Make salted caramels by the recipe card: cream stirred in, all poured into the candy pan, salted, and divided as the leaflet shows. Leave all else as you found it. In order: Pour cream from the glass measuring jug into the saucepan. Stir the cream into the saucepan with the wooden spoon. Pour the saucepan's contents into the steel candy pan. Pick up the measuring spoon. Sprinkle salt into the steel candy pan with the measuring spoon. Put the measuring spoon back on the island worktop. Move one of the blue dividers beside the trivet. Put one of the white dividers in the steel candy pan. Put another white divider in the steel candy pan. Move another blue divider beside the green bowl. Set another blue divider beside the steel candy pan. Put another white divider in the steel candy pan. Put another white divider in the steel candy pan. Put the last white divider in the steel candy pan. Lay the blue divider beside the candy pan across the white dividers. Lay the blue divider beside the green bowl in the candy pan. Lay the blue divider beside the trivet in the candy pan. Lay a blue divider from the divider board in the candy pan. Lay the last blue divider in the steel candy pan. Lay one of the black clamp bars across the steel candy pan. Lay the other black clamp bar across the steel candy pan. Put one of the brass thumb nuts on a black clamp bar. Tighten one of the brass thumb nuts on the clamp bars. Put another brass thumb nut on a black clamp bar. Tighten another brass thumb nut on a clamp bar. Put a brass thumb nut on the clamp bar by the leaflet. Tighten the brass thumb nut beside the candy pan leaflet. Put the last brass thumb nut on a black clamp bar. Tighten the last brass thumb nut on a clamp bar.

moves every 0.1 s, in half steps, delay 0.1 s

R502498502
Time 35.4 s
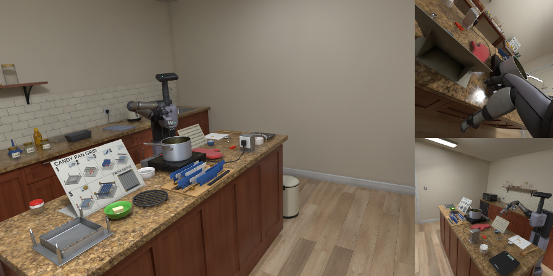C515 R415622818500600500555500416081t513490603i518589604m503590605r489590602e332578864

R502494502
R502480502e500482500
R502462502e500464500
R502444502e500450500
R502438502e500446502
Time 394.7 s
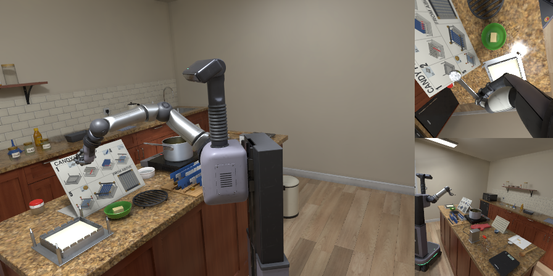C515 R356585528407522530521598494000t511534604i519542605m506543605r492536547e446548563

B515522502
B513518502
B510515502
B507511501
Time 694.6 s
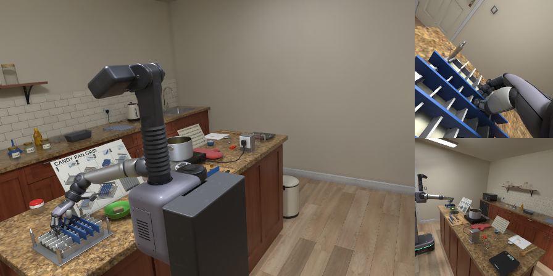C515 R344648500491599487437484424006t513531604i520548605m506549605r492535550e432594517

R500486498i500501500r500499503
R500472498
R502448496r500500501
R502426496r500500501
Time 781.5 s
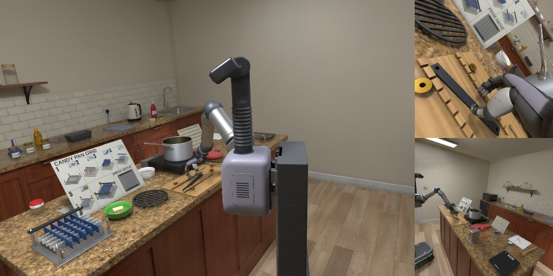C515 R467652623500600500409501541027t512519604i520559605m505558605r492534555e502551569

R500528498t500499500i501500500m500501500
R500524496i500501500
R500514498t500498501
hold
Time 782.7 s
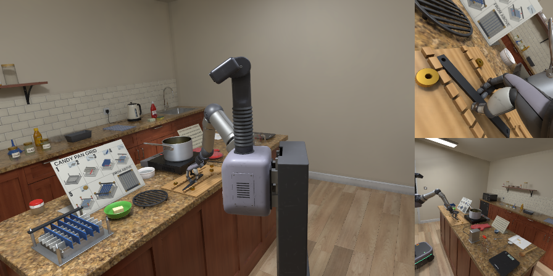C515 R468658622500600500408501540018t512523605i520553605m505553605r492534555e502556572

Ri500496500m501500500
Rt500505499i499500500m500499499
Rt501511497i499497499m500496498r500500499
Rt502518495i499494498m499492497r500500497
R498504500t502519494i499493498m499492497
Rt502519494i499493498m500492497
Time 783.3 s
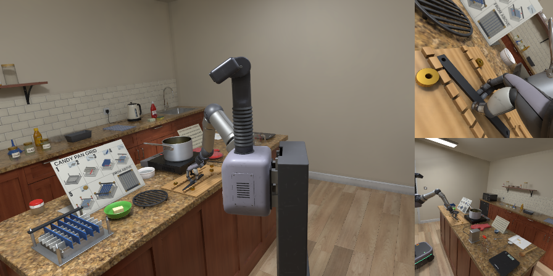C515 R468658622501600500408501540014t513524605i520551605m505550605r492534554e502556572

Rr500500498
Rr500500498e523502512
Rr500500498e538502518
R498500500e542500519
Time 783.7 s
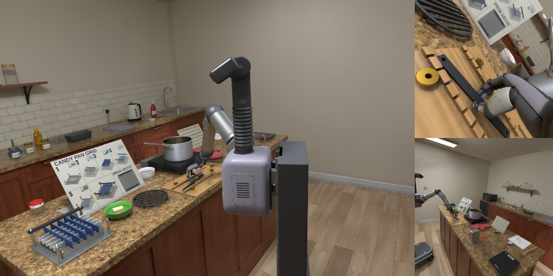C515 R468658622501600500408501540013t513524605i520550605m506550605r492534551e503556573

R498484500r500500498
R498462500
R498430498
R497408492t501518494i499492497m499491496r500501499
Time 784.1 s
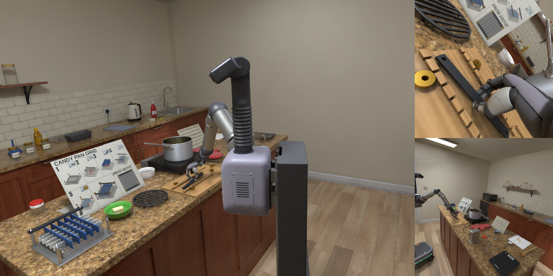C515 R467655623500600500408501540013t513525605i520551605m506550605r492534549e507554573

R486400480500506500500e482440438
R472408463500514500500e479440429
R450432440500522500500
R434456419500530500500r500501499
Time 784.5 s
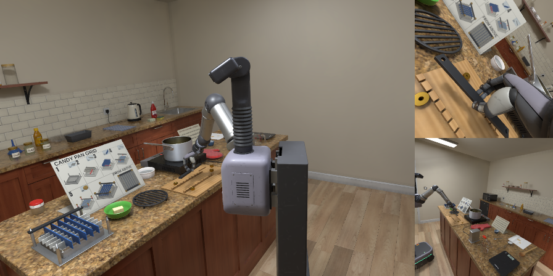C515 R464638619500600500411500545013t513525605i520550605m506550605r492535548e504543563

R425474408500534500500
R424482403500534500500e473472429
R426486404500534500500e479478435
R428488404500534500500e496482459
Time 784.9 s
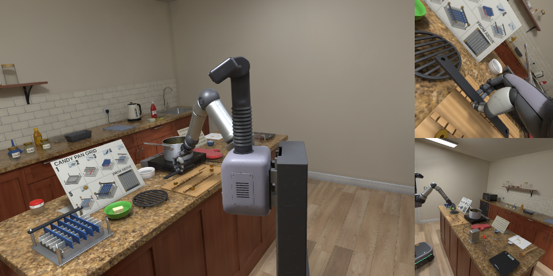C515 R451633603500600500422500562013t513525605i520550605m506550605r492536547e498536549

R426486404500536500500e506488479
R426484404500536500500e498494482
R424482405500536500500e481500472
R431486410500532500500e468504464
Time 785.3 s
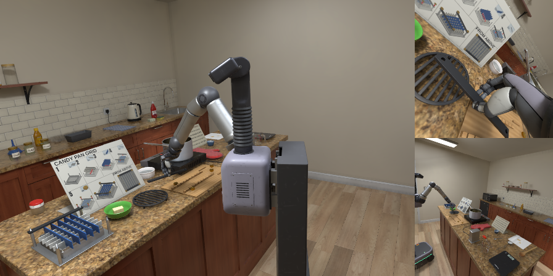C515 R437631586500600500438500578013t513525605i520550605m506550605r492536547e498534542

R454492437500520500500e476506475
R479496470e487504489
hold
hold
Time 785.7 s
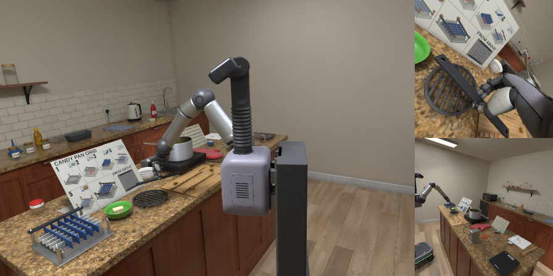C515 R429630576500600500448500585013t513525605i520550605m506550605r492536547e494534537

hold
R500498496500500500500 B500501502
B499508511
B498520526
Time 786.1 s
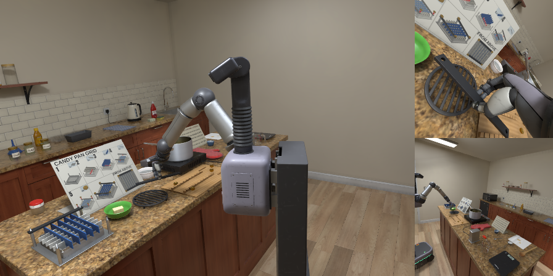C515 R429630576500600500447500585013t513525605i520550605m506550605r492536547e493534537

B496532542
B494542555
B493548563
R504496498 B492550566
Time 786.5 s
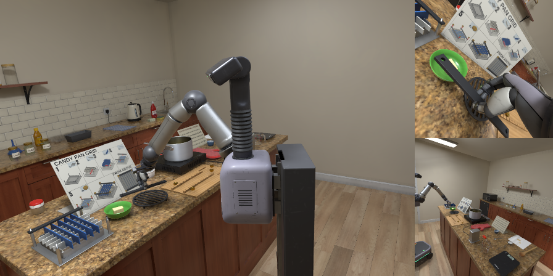C515 R414630545500600500436500577013t513525605i520550605m506550605r492536547e485534519

B492548564
B494542556
B496532544
B497521528
